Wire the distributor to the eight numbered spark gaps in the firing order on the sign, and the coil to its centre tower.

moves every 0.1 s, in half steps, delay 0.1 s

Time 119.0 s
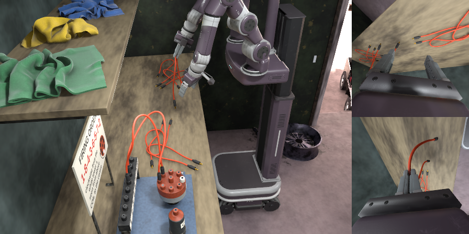C536 R484683634453588497588547496006e553585664 L498703577470590533436507423081e539586568

R501514494499500502500 L503544548512510508500
R502512496 L503542548508510511500
R503510499 L503542548505510512500
R502510501 L504544546503510513500
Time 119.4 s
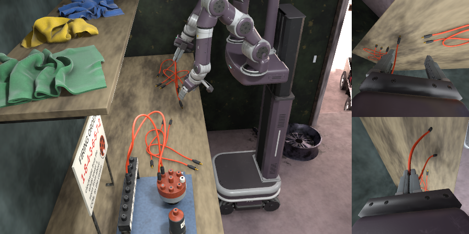C536 R483687632452588497588547496006e552587663 L498713587468584543430510429081e528595566

R502512501 L505544545498512513500
R502512501 L502540541496512512500
R504512502 L501530534496510509500
R504510502 L502522523495508506500
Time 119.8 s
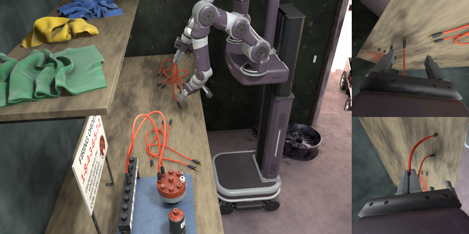C536 R483690631452588497588547496006e551589662 L498722597465582546424504436081e519605570

R502506501 L503510513
hold
hold
hold
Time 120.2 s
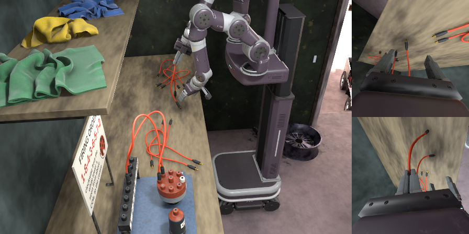C536 R483691632452588497588547496006e550590661 L498725600465582545421500438081e517609573

hold
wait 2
R503498504
hold
hold
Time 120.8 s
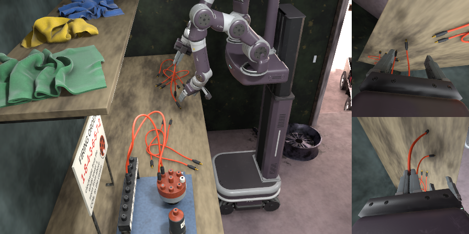C536 R483691632453588497588547496006e550590661 L498725600465582545421500438081e517609573

hold
L501506507500502496465
L497516514503502490500
L493526523504502482500
